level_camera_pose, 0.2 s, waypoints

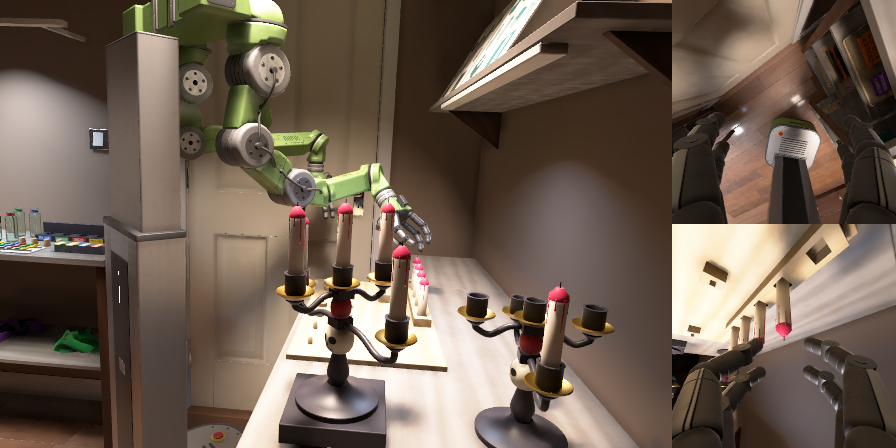R 229 261 1239, 47 67 -58, 78 -1 62, 45, tips 19 -31 147, 18 31 147, -18 30 147, -18 -30 147. L -70 251 1684, 0 100 0, 76 0 -65, 126, tips 18 74 147, 18 -74 147, -18 -74 147, -18 74 147. Base. Camera 1217, 1 17 99, 100 -4 0
R557565560547567442578499562045t500500500i500500500m500500500r500500500 L483563671500600500576500435126t500500500i500500500m500500500r500500500 B500500500

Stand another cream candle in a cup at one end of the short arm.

R555569562548566443576500565045
